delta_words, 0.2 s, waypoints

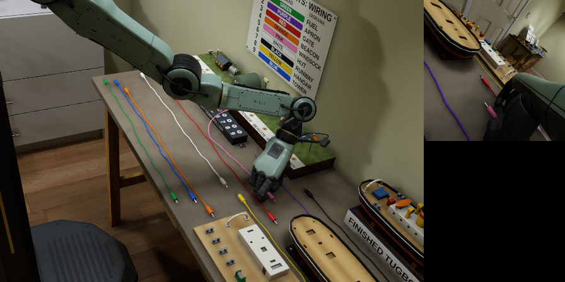R 258 912 967, -2 100 -4, -62 -4 -78, 14, tips 22 33 128, 23 80 131, 8 53 89, -14 48 80. Base. Camera 916, 6 60 79, 99 -10 0

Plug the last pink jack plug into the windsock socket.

R down 9 tipaway 0 close 1t500500500i500500500m500500500r500500500 B500500500
